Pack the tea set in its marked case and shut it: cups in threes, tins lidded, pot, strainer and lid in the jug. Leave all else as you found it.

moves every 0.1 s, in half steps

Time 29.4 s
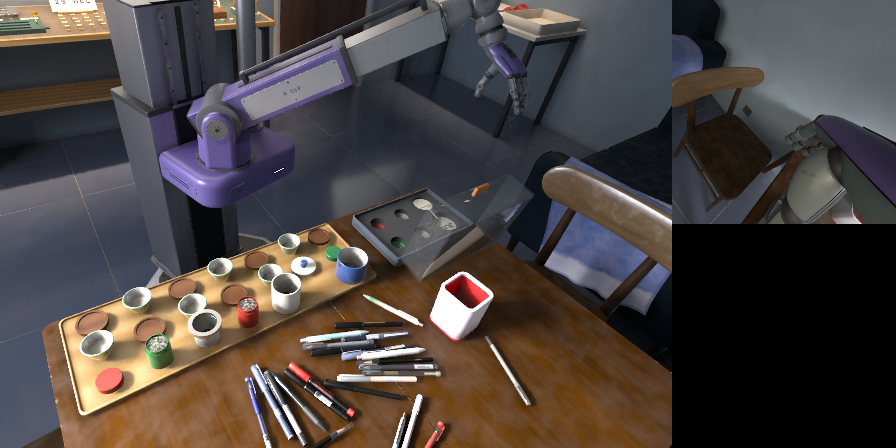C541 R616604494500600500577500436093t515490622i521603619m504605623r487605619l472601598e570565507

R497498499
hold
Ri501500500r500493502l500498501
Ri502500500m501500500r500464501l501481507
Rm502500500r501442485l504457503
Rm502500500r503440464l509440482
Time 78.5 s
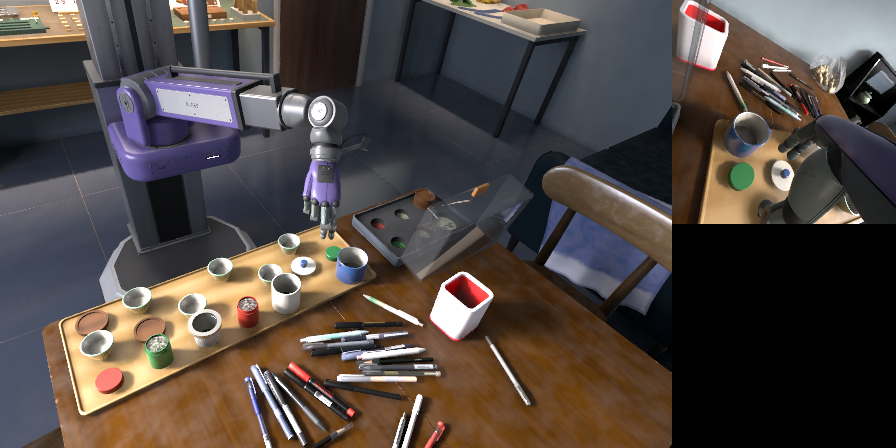C541 R510653417500600500502500400060t515510622i524585623m507585623r492532579l482532571e485608458

R397498422498508501500
R397498422498508501500
R398500421500508500500
R396498420500508500500
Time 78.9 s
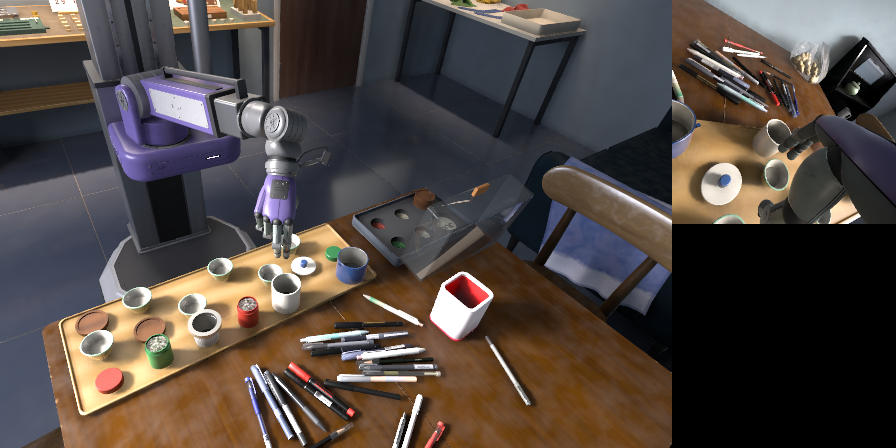C541 R488653400501600501496501400060t515510622i524585623m507585623r492532579l482532571e467608445

R397498422498508501500
R398498423498508501500
R397498422498508501500
R398498421499506503500
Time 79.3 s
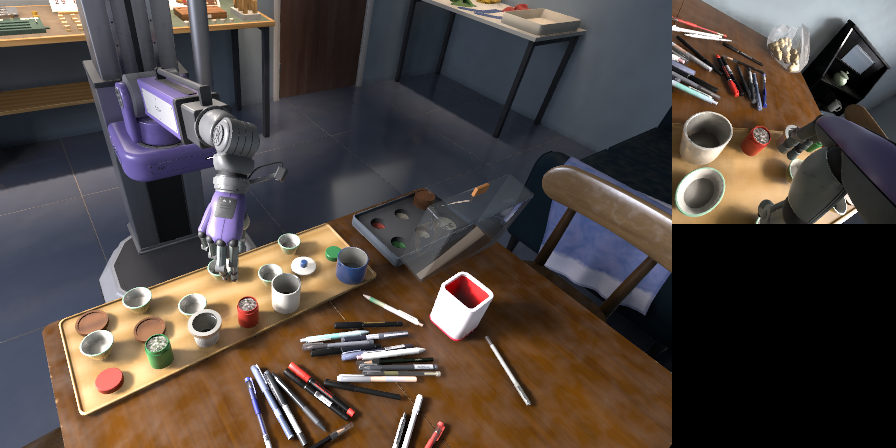C541 R466653383501600500490500400060t515510622i524585623m507585623r492532579l482532571e450608431

R398500421499506503500
R398500421498506501500
R399500423498506501500
R410508431498504501500
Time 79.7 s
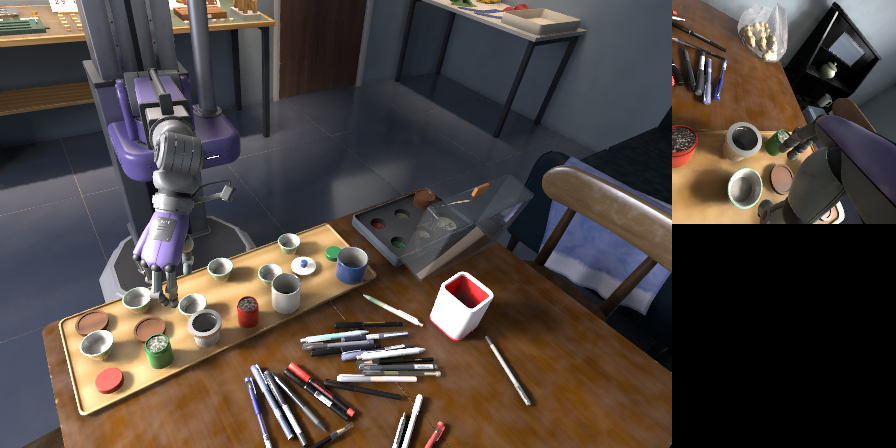C541 R444653366500600500486501401060t515510622i524585623m507585623r492532579l482532571e434608417

R429518446498504501500
R455536467
R479550486
R495552498
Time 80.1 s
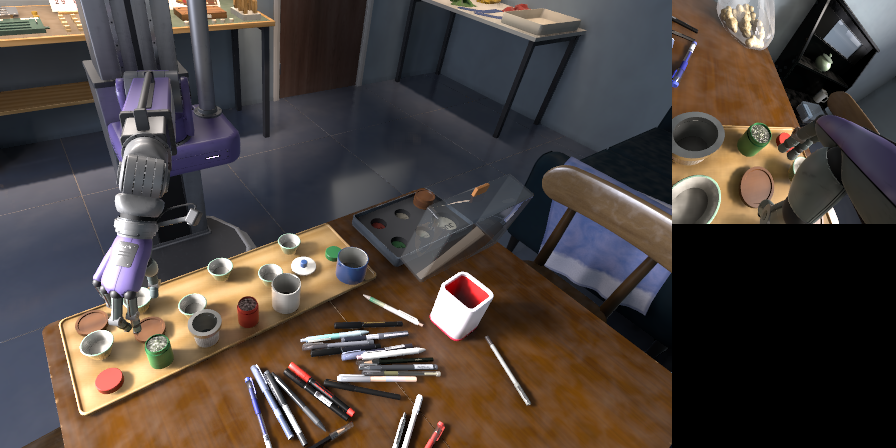C541 R433661358500600500485500401060t515510622i524585623m507585623r492532579l482532571e426614410

R500542500
R500524500
R501508502
hold
